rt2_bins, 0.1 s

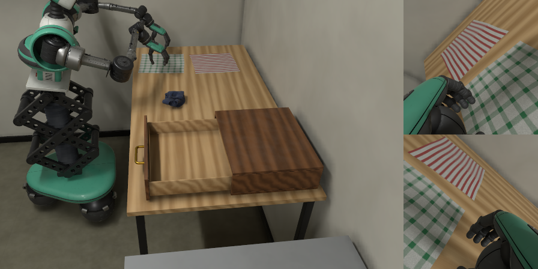R 538 69 80, 0 -1 -100, 100 -10 0, 47, tips 15 16 124, 21 78 126, 4 78 126, -12 78 122, -28 81 109. L 573 280 83, 0 2 -100, -98 21 0, 47, tips 15 -16 124, 21 -77 125, 4 -78 126, -13 -78 122, -28 -80 109. Base. Camera 362 -1811 967, 18 79 -59, 98 -21 2

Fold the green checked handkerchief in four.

0 131 139 120 128 127 126 130 128 128 128 128 128 128 128 128 128 128 128 128 128 128 128 130 139 120 128 128 128 130 128 128 128 128 128 128 128 128 128 128 128 128 128 128 128 128 128 128
